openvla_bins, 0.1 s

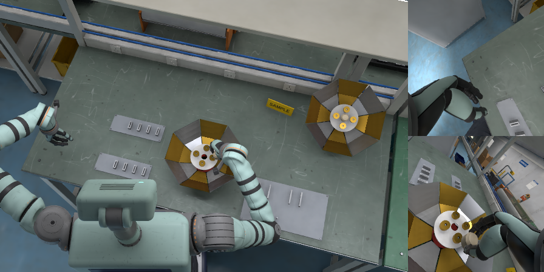R 51 70 1667, 2 41 91, -49 -79 37, 22, tips 12 21 105, 22 55 106, 6 56 105. L -521 17 1648, 61 34 72, 79 -38 -48, 16, tips 13 -25 105, 20 -54 105, 6 -54 106. Base. Camera 1718, -1 -41 -91

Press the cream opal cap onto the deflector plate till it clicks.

117 126 134 128 128 127 21 128 128 128 128 128 128 128 128 128 128 128 128 128 128 128 53 128 128 128 128 128 128 128 128 128 128 128 128
